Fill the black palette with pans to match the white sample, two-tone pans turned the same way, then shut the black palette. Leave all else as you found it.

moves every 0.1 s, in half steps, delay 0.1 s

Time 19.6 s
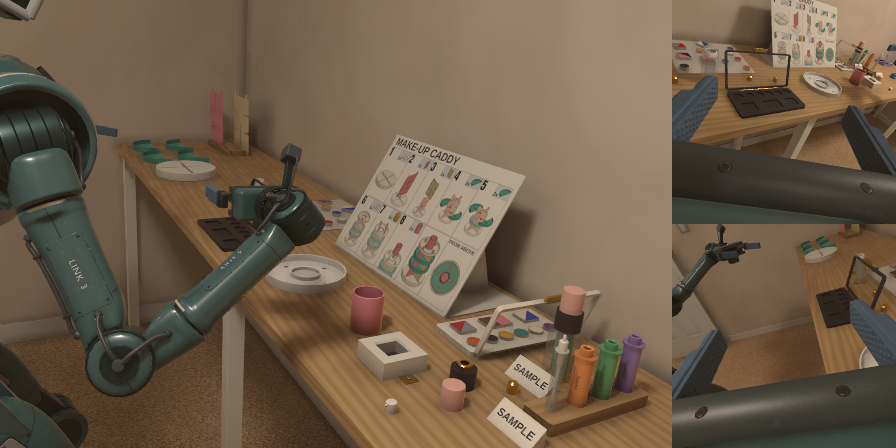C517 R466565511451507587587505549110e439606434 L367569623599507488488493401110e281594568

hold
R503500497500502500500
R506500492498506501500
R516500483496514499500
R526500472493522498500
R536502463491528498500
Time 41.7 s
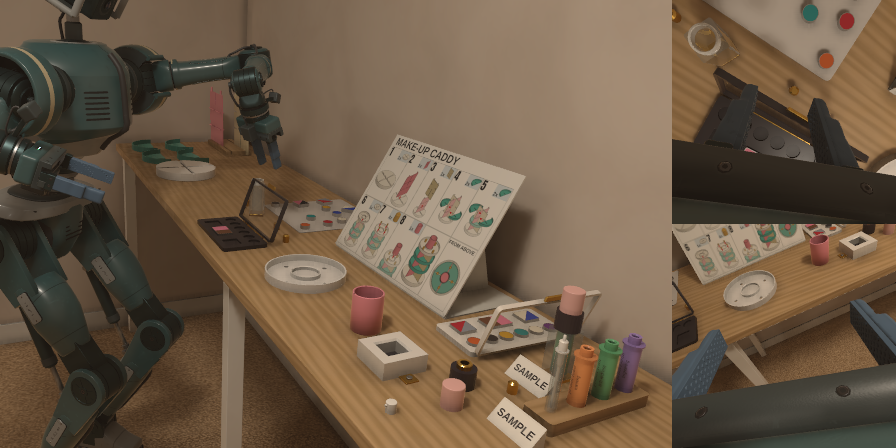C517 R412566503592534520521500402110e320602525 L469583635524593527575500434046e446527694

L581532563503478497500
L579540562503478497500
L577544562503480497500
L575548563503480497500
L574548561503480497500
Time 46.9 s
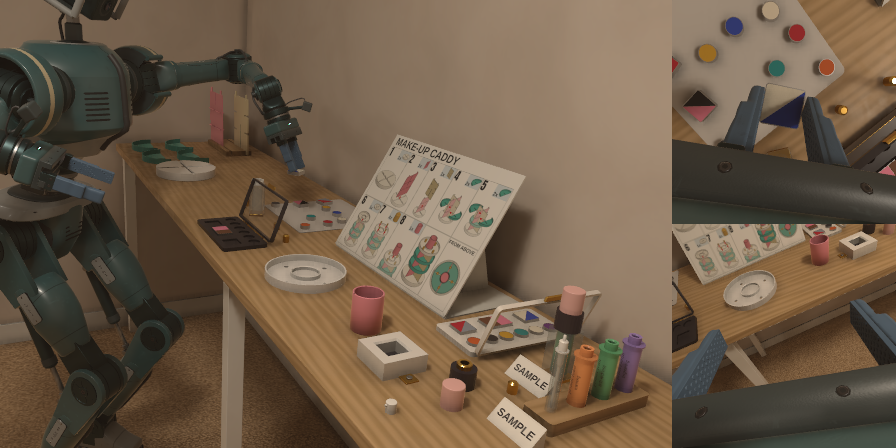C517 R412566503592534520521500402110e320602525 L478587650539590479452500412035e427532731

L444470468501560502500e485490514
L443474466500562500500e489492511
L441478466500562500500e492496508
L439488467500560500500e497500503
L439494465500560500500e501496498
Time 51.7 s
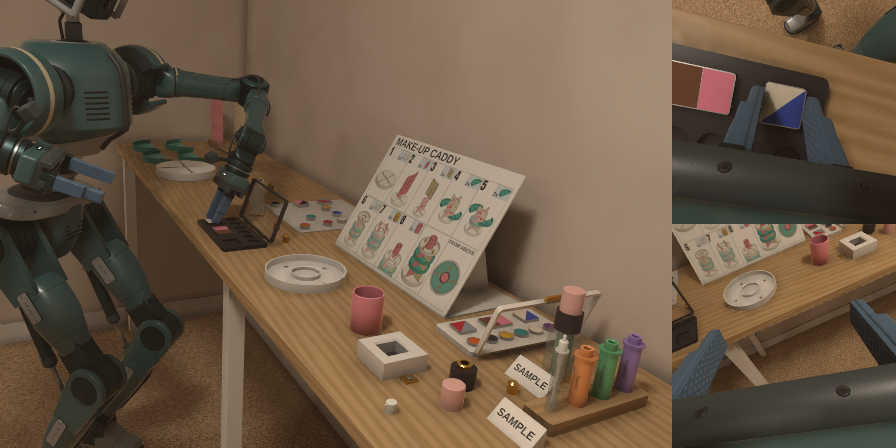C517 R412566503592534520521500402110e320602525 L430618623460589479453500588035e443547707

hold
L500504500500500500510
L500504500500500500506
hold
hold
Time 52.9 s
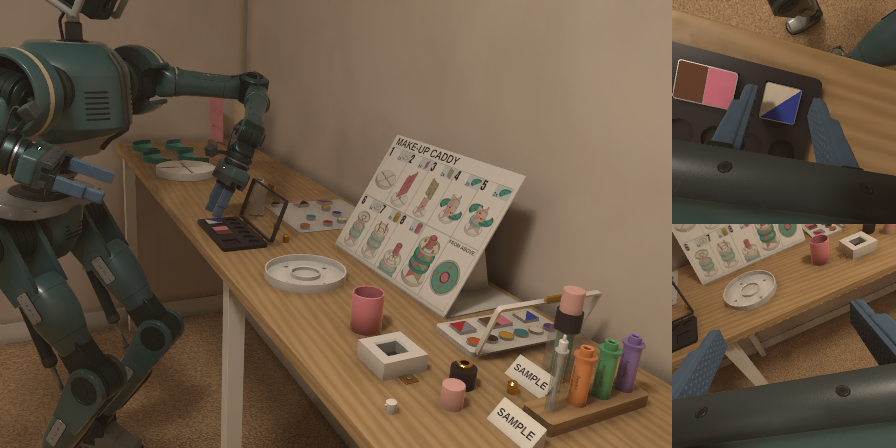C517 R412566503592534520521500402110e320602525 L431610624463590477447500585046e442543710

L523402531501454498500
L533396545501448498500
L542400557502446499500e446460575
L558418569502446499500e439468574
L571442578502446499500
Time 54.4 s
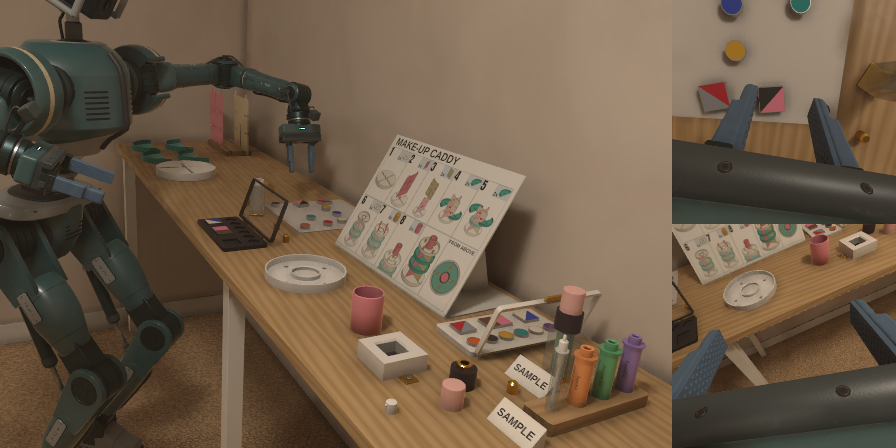C517 R412566503592534520521500402110e320602525 L487599681516593467410500456046e417538741

L557554557504458501500
L547542543502468499500
L533528530502478499500
L520518520502486499500
L510508508
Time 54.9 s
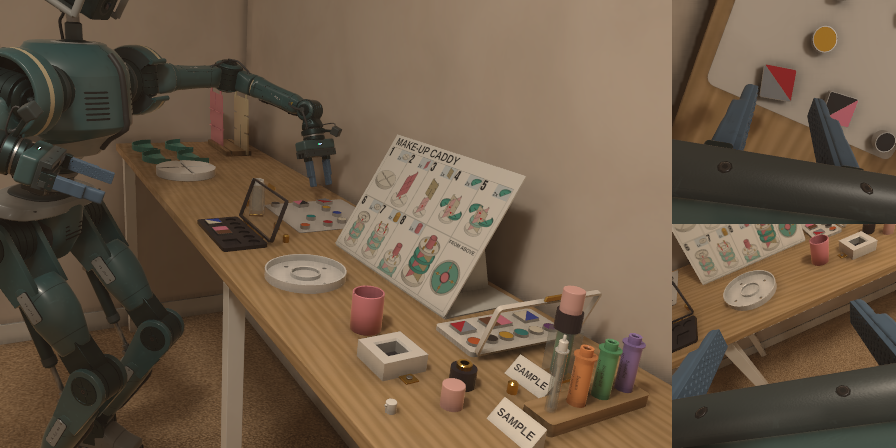C517 R412566503592534520521500402110e320602525 L498609691523594474425500434046e420540739

hold
L500500500
hold
L499502498
L506518492
L512534484
L512540484
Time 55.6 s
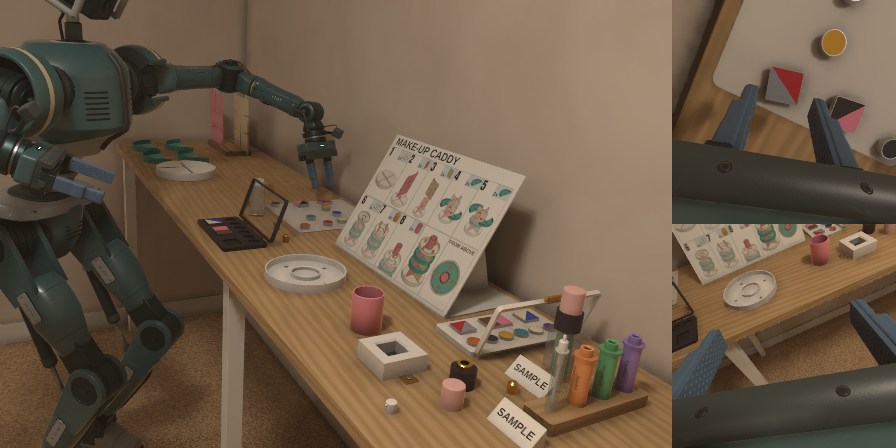C517 R412566503592534520521500402110e320602525 L499612691523594475425501434046e422541737

L508536490
L505526495
L502516499
L500506500
hold
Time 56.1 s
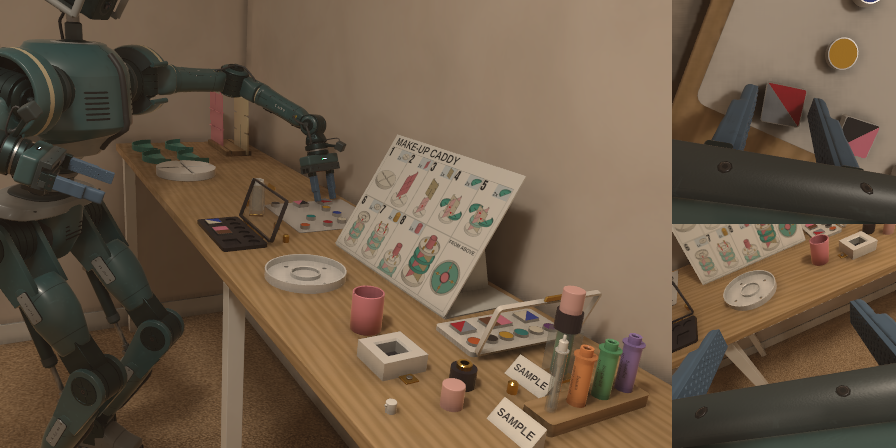C517 R412566503592534520521500402110e320602525 L501619689523594475425500434046e424543735

hold
L500500500500500500485
hold
hold
hold
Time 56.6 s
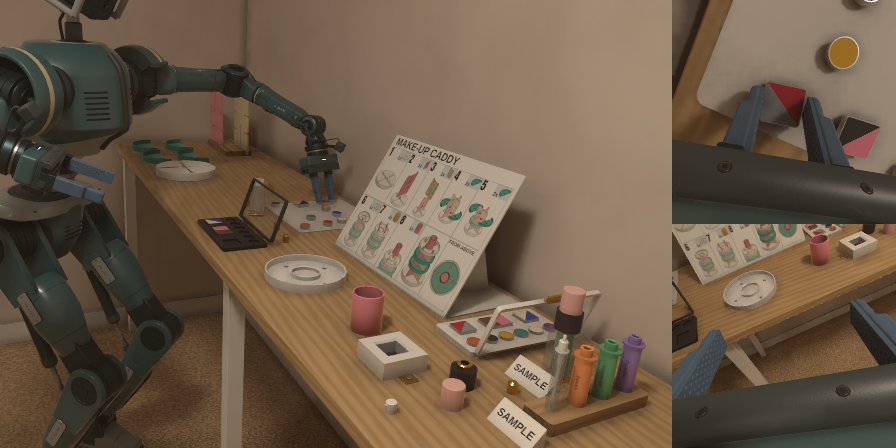C517 R412566503592534520521500402110e320602525 L501619689523594475425500434035e424543735

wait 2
L500492500
L499482498
L495464491
L488450480500502500500
L476444457500504500500
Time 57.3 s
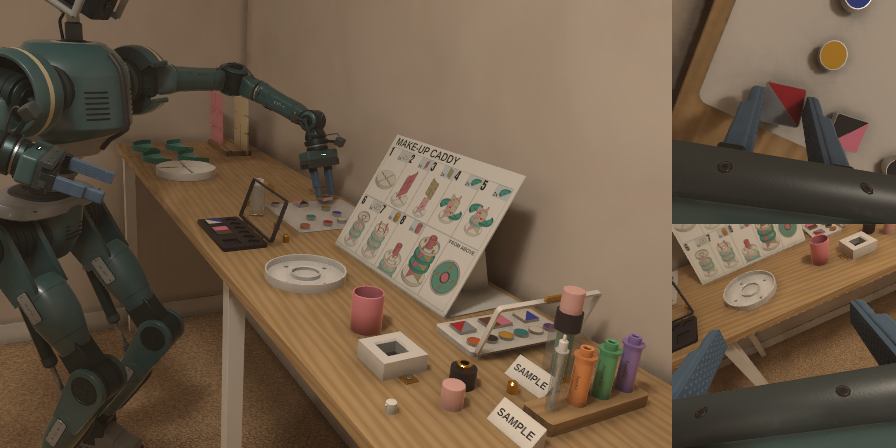C517 R412566503592534520521500402110e320602525 L499612687523594475425501434035e423541736

L463444433500506500500
L454446415498506501500e501478498
L448450408499506502500e508474492
L448454406501506502500
L447454404500506500500
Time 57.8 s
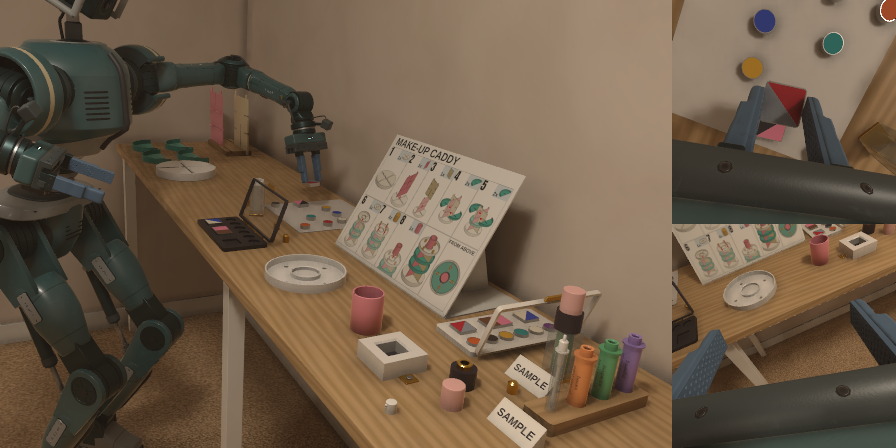C517 R412566503592534520521500402110e320602525 L487599666521594473422500438035e424535735

L448452406500506500500
L448452406498506501500
L448452406498506501500
L448452406500508500500
L447454404500508500500e535462447
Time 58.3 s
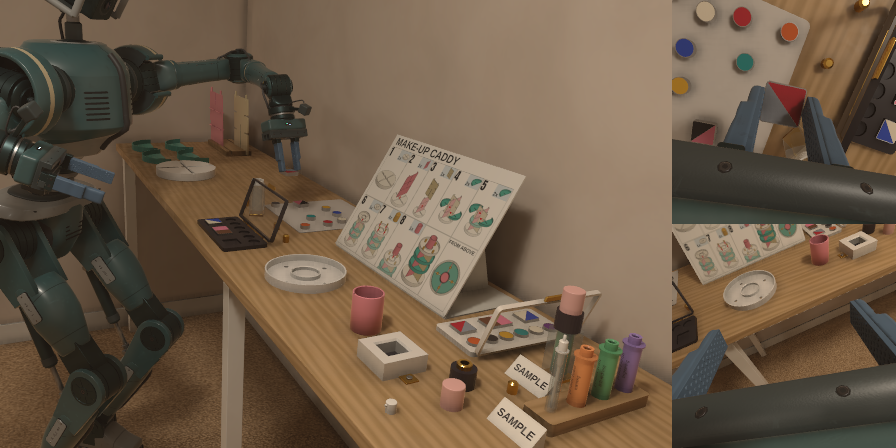C517 R412566503592534520521500402110e320602525 L473586642520594472418500443035e432530726

L445458405500506500500e536462441
L445474403500506500500e538470432
L444496401498506501500e539484423
L449526404498506501500e538494419
L453550409500506500500
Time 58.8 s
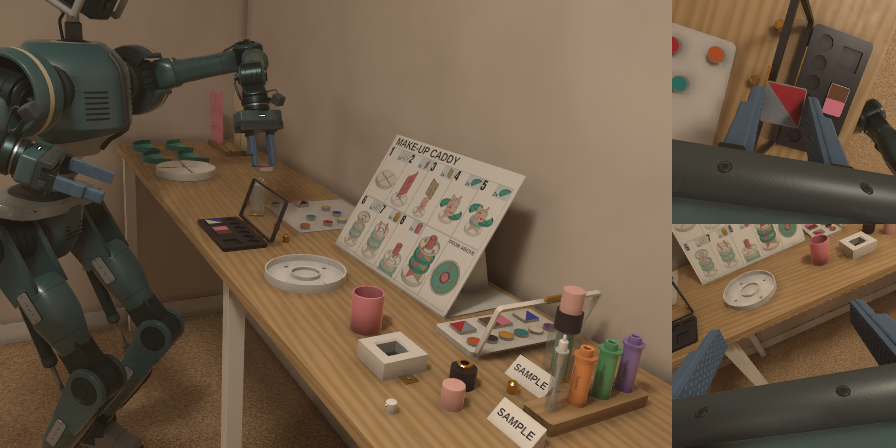C517 R412566503592534520521500402110e320602525 L459583617519594471415500447035e441524708

L458572420500506500500
L464584429498506501500
L471588437498506501500
L475584445500506500500
L481572453500506500500
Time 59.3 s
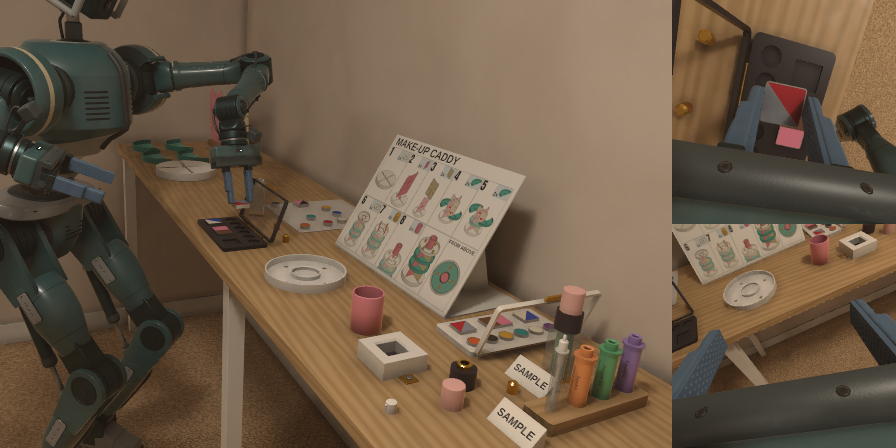C517 R412566503592534520521500402110e320602525 L450603599516594470412500452035e448533688

L486558464e506528455
L491538475
L494522487500502500500
L497510495
hold
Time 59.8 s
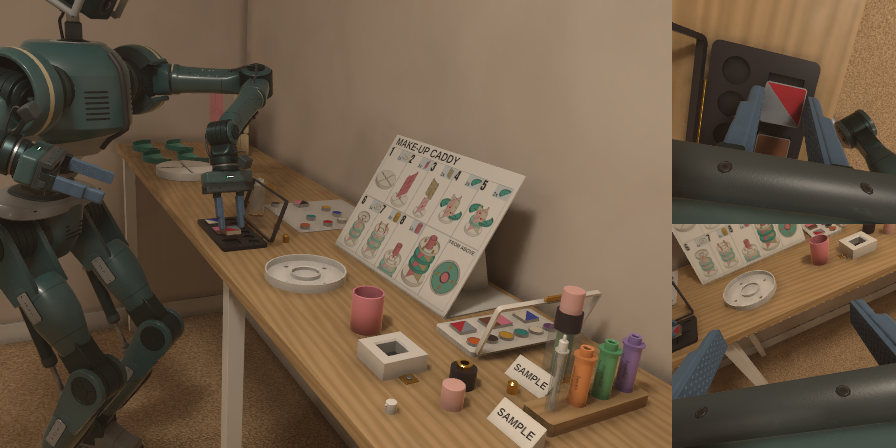C517 R412566503592534520521500402110e320602525 L447613593515594470411500454035e449538680

L500500500
hold
L502502499
L503512497
L504522493
L502522493
L501516498
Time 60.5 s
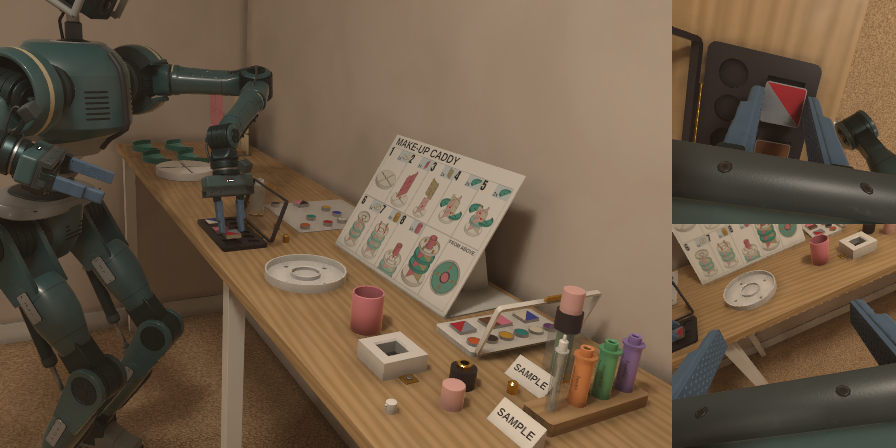C517 R412566503592534520521500402110e320602525 L448616592515594470411500454035e449540679

L502512499498500499500
L500510500
L500508500500500500500
L500506500500500500510
L500504500500500500506
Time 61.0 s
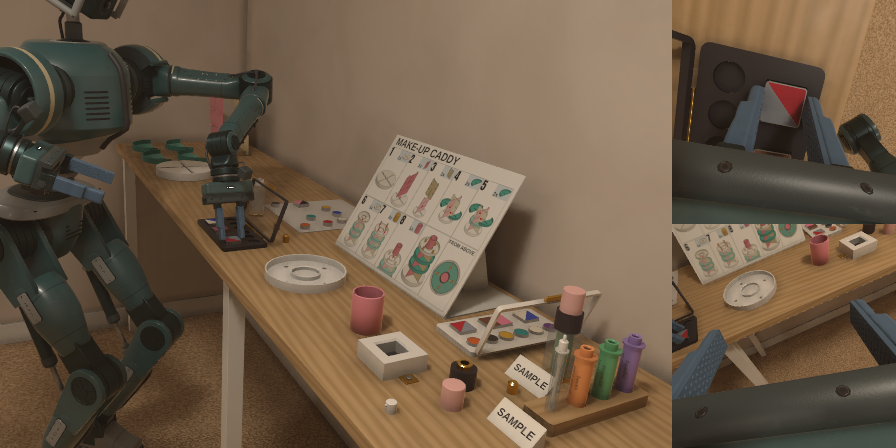C517 R412566503592534520521500402110e320602525 L448618591516594469411500454035e449541679

hold
hold
hold
hold
L500490500
L500480500500500500495
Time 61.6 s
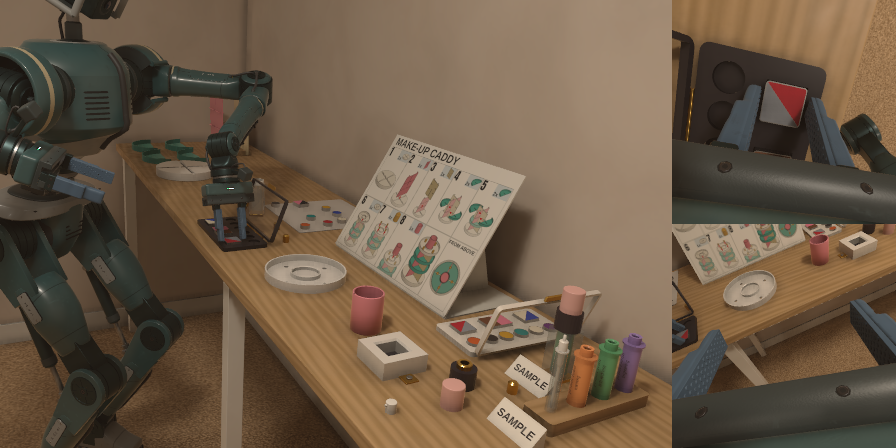C517 R412566503592534520521500402110e320602525 L448618592516594469411500454041e449541679

L502462501500496500500
L509446504500490500500
L519424509500484500500e497456513
L529412517498480501500e494444524
L540404524498476499500e492446531
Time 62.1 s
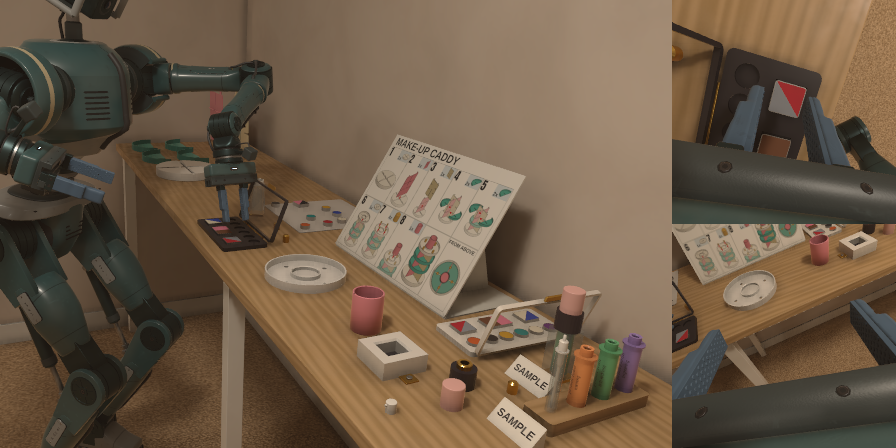C517 R412566503592534520521500402110e320602525 L451602593519594470416499445036e449532683

L548406531499476498500e490454532
L558412538500476500500e488460540
L568428546500474500500
L580454557500474500500
L586482566499476498500
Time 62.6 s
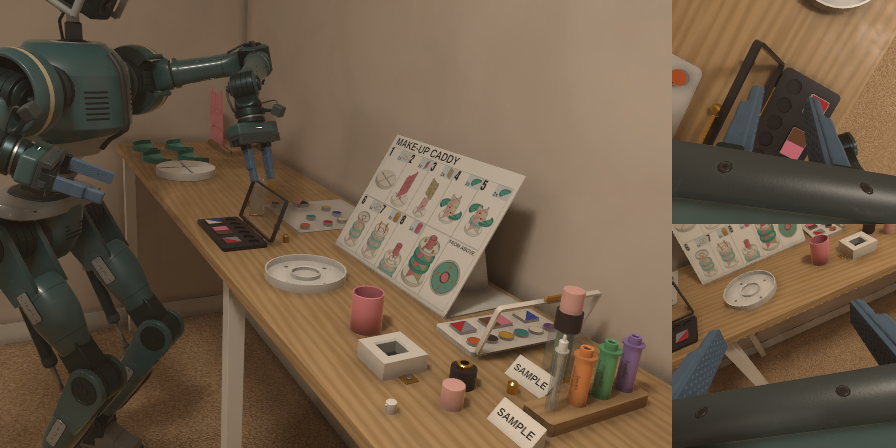C517 R412566503592534520521500402110e320602525 L468582604526593475431500428036e446523693

L588510572499476498500
L585530570499474498500
L583540571499474498500
L581546571499476498500
L579548570499476498500e496520522
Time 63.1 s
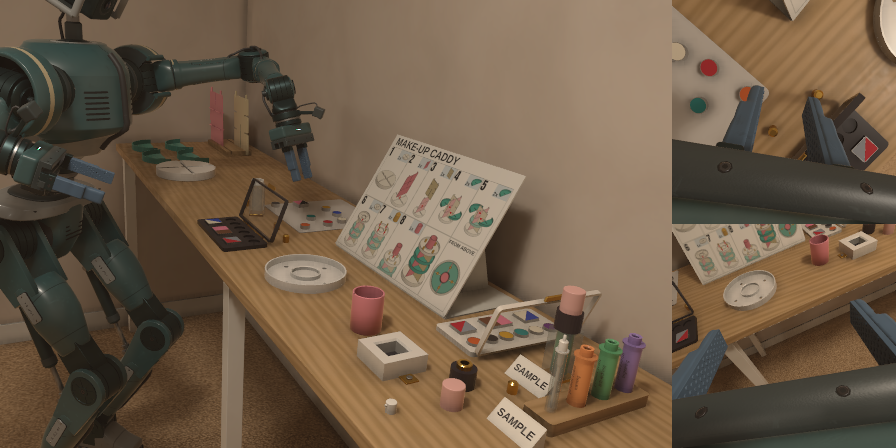C517 R412566503592534520521500402110e320602525 L490589622532593481449500414036e445529703

L577550568499474498500
L577548568499474498500
L577550568499476498500
L574548567499476498500
L568544560501478498500
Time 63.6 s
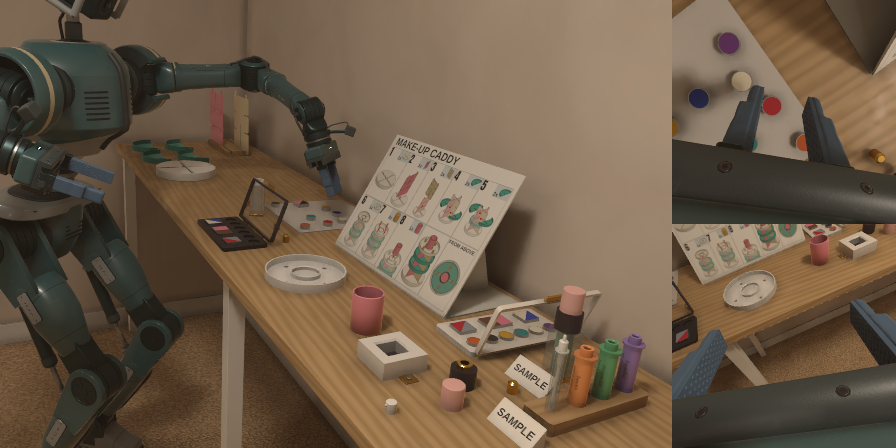C517 R412566503592534520521500402110e320602525 L510602640536592488469499405036e445536705

L557536551501482498500
L546530539499486498500
L530520527499490498500
L519512518499492498500
hold
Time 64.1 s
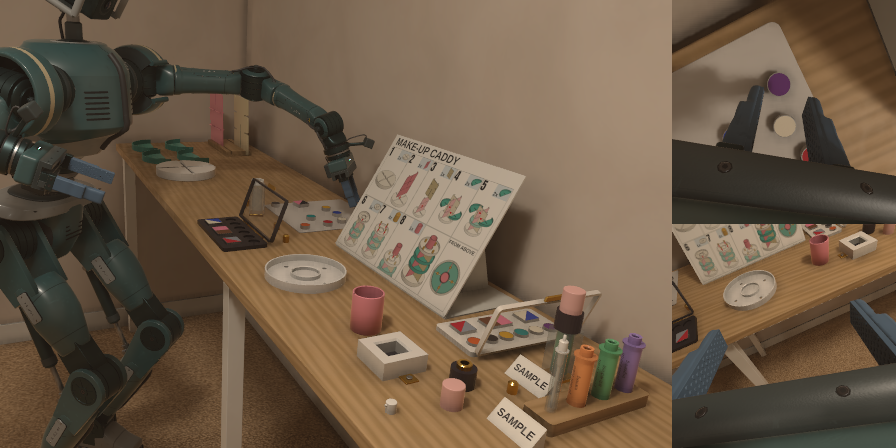C517 R412566503592534520521500402110e320602525 L521609649539592492481500402036e445541703

hold
hold
hold
L512518497
L520534497
L517542495
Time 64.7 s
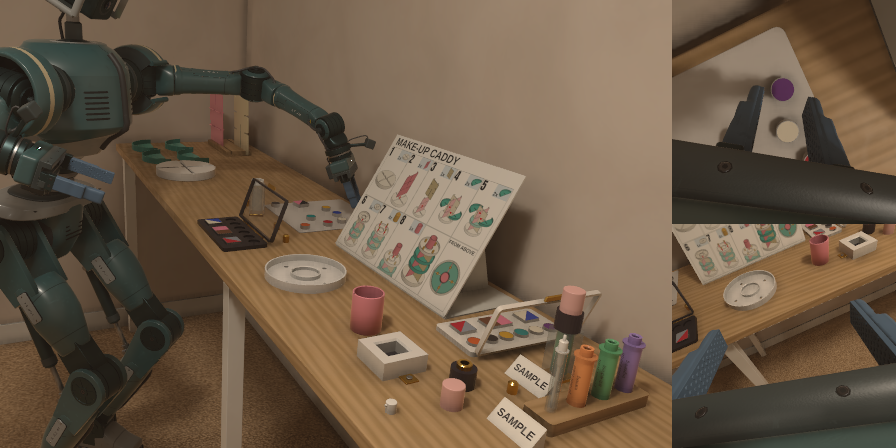C517 R412566503592534520521500402110e320602525 L523612649539592493482500402036e446543700

L514536498
L506526498
L502516499
hold
hold
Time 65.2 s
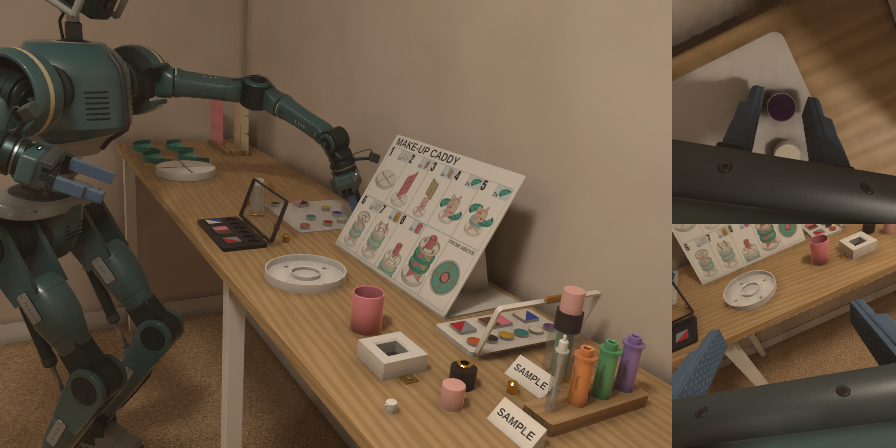C517 R412566503592534520521500402110e320602525 L525619649539592492482500402036e447546697

hold
L500500500501500502485
hold
hold
hold
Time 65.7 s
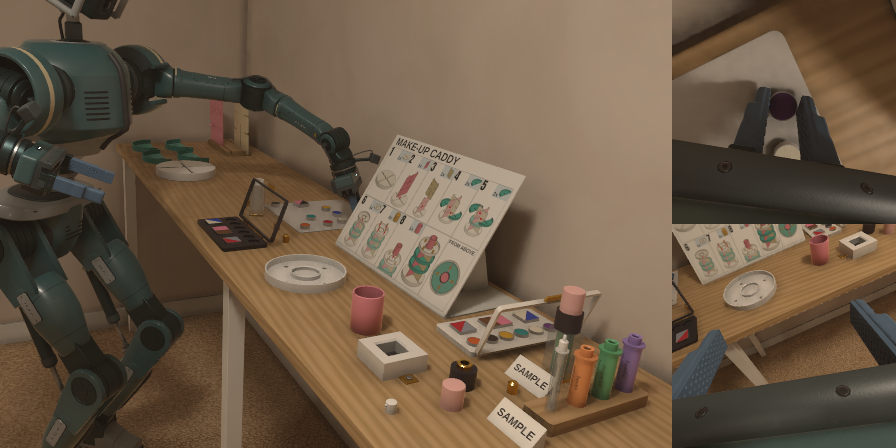C517 R412566503592534520521500402110e320602525 L525619649538592493482500402025e447546697

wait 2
L500492500
L500482500
L491464498
L478452496500502500500
Re500500500 L456444489e489456536
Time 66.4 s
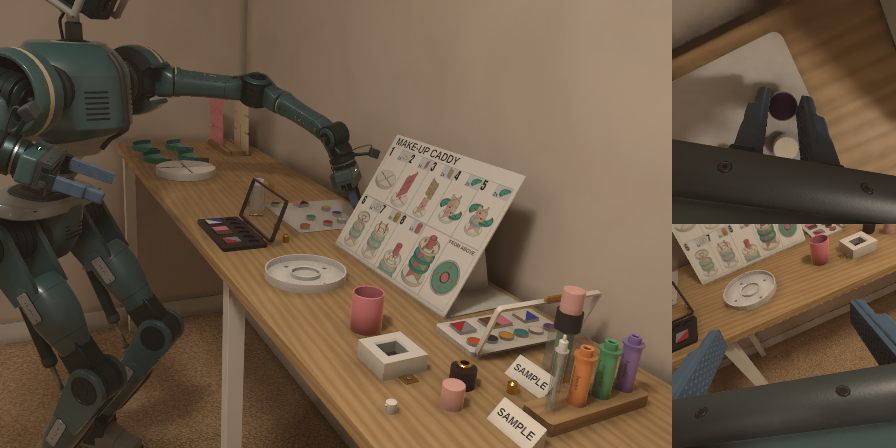C517 R412566503592534520521500402110e320602525 L523612648538592493481500402025e446543700

L431446483500502500500
L412448480500502500500
L405450478
L403450477501502502500
L401450477
